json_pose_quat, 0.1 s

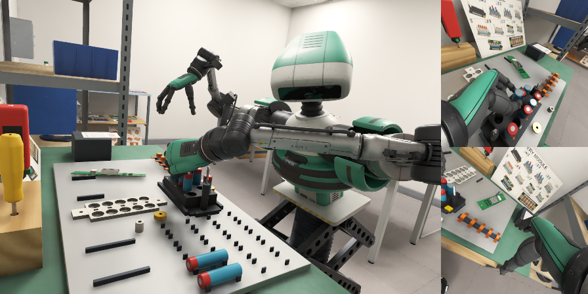R 421 -308 185, 0 0 -100, 100 0 0, 96, tips 15 -12 123, 21 106 124, 4 106 125, -13 107 122, -28 104 102. L 532 3 97, -38 -64 -67, -87 50 2, 8, tips 16 -31 124, 16 -62 126, 7 -45 63, -10 -43 56, -22 -42 50. Base. Camera 821 587 313, -54 -81 -24, -84 52 13
{"right": {"position": [0.421, -0.308, 0.185], "rotation": [0.003, -0.707, -0.707, 0.000], "gripper": 0.096, "thumb": [0.015, -0.012, 0.123], "index": [0.021, 0.106, 0.124], "middle": [0.004, 0.106, 0.125], "ring": [-0.013, 0.107, 0.122], "little": [-0.028, 0.104, 0.102]}, "left": {"position": [0.532, 0.003, 0.097], "rotation": [0.355, 0.462, -0.789, 0.197], "gripper": 0.008, "thumb": [0.016, -0.031, 0.124], "index": [0.016, -0.062, 0.126], "middle": [0.007, -0.045, 0.063], "ring": [-0.010, -0.043, 0.056], "little": [-0.022, -0.042, 0.050]}, "base": [0.000, 0.000, 0.000]}

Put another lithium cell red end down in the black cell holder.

{"left": {"position": [0.532, 0.004, 0.093], "gripper": 0.000, "thumb": [0.017, -0.040, 0.122], "index": [0.017, -0.052, 0.122], "middle": [0.007, -0.044, 0.063]}}
